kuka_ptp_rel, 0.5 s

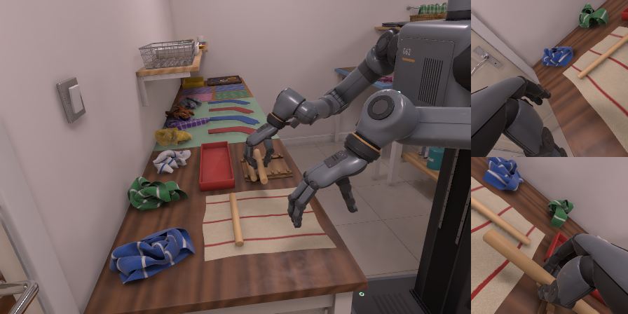R joints 21 42 -42 120 16 -81 57, 539 -131 886, 0 0 -100, 100 2 0, 17, tips 17 30 124, 25 63 124, 6 63 124, -14 62 121. L joints -5 88 -13 144 41 -62 64, 456 269 962, -1 1 -100, -100 1 1, 96, tips 17 13 122, 29 -106 123, 6 -107 125, -18 -107 121. Torso joints 662. Base. Camera 632 783 1325, -1 -91 -41, -100 5 -8

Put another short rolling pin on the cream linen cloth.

R: PTP_REL {A1 9.76, A2 -11.69, A3 -7.29, A4 -10.50, A5 -3.49, A6 -3.50, A7 4.20}
R: GRIP(2.2)
L: PTP_REL {A1 0.03, A2 -0.03, A3 -0.07, A4 -0.06, A5 -0.02, A6 0.03, A7 -0.03}
